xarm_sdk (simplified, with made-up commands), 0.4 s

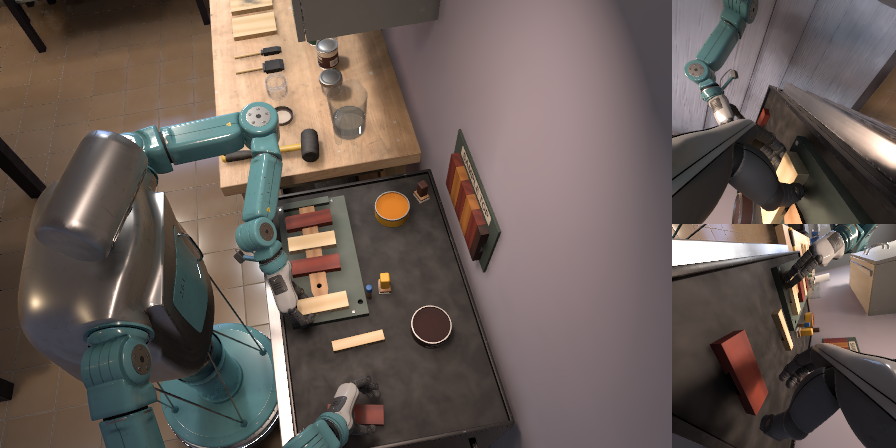R 495 -350 1016, 58 -12 -80, 20 98 -1, 52, tips 15 13 124, 21 80 125, 4 80 125. L 388 -88 995, 43 0 -90, 0 100 0, 34, tips 15 -23 124, 20 -72 125, 4 -72 125. Base. Camera 465 -576 2126, 2 52 -85, 98 -16 -7
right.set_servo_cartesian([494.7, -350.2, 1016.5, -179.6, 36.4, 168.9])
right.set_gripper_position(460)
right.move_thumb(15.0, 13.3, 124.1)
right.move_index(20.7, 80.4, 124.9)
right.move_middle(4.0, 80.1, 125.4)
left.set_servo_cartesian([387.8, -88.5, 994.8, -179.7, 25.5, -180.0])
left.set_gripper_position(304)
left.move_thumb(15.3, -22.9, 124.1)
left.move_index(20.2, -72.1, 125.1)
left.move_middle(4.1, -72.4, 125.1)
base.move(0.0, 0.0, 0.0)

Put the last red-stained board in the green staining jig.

right.set_servo_cartesian([494.8, -349.4, 985.3, -180.2, 36.4, 168.6])
right.set_gripper_position(456)
right.move_thumb(14.9, 13.2, 124.0)
right.move_index(20.8, 80.9, 124.9)
right.move_middle(4.1, 79.9, 125.4)
left.set_servo_cartesian([387.1, -55.7, 994.1, -179.5, 25.5, -179.6])
left.set_gripper_position(170)
left.move_thumb(15.7, -34.9, 121.1)
left.move_index(20.2, -64.1, 123.1)
left.move_middle(4.0, -68.4, 123.6)
base.move(-0.1, -0.3, 0.0)
